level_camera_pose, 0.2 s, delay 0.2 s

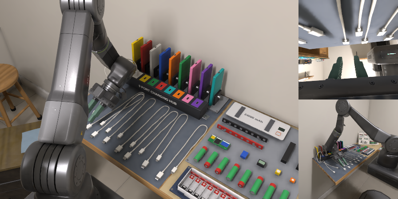R -240 781 766, -60 50 -63, 72 0 -69, 27. Base. Camera 836, -1 67 74, 100 2 0
R440695441440550437572500431027 B500500500

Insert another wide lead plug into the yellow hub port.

R440699442440550437572500431027
